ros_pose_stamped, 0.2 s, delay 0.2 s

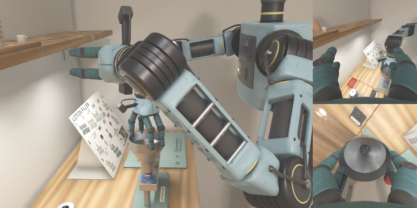R 421 69 260, 0 0 -100, 64 -77 0, 98, tips 19 -56 132, 19 58 133, -19 58 132, -19 -56 133. L 461 310 532, 48 -87 -10, -88 -48 -9, 112, tips 19 66 131, 19 -66 131, -19 -66 131, -19 66 131. Base. Camera 323 864 619, 8 -95 -30, -100 -7 -3
right_pose: {position: {x: 0.4207, y: 0.0695, z: 0.2596}, orientation: {x: -0.941, y: -0.338, z: 0.000, w: 0.002}}
right_gripper: {position: 0.0979}
right_thumb: {thumb_x: 0.0192, thumb_y: -0.0565, thumb_z: 0.1317}
right_index: {index_x: 0.0186, index_y: 0.0576, index_z: 0.1325}
right_middle: {middle_x: -0.0186, middle_y: 0.0585, middle_z: 0.1320}
right_ring: {ring_x: -0.0186, ring_y: -0.0559, ring_z: 0.1329}
left_pose: {position: {x: 0.4614, y: 0.3100, z: 0.5323}, orientation: {x: 0.622, y: -0.405, z: 0.592, w: 0.313}}
left_gripper: {position: 0.1117}
left_thumb: {thumb_x: 0.0186, thumb_y: 0.0661, thumb_z: 0.1310}
left_index: {index_x: 0.0186, index_y: -0.0661, index_z: 0.1310}
left_middle: {middle_x: -0.0186, middle_y: -0.0661, middle_z: 0.1310}
left_ring: {ring_x: -0.0186, ring_y: 0.0662, ring_z: 0.1310}
base: {forward: 0.0000, left: 0.0000, turn_left: 0.000}

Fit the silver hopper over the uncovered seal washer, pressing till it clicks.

right_pose: {position: {x: 0.4196, y: 0.0701, z: 0.2354}, orientation: {x: -0.941, y: -0.338, z: 0.000, w: 0.002}}
right_gripper: {position: 0.0823}
right_thumb: {thumb_x: 0.0182, thumb_y: -0.0104, thumb_z: 0.1277}
right_index: {index_x: 0.0196, index_y: -0.0125, index_z: 0.1176}
right_middle: {middle_x: -0.0176, middle_y: -0.0136, middle_z: 0.1166}
right_ring: {ring_x: -0.0176, ring_y: 0.0107, ring_z: 0.1190}
left_pose: {position: {x: 0.4611, y: 0.3101, z: 0.5325}, orientation: {x: 0.622, y: -0.406, z: 0.592, w: 0.312}}
base: {forward: 0.0002, left: 0.0000, turn_left: 0.000}
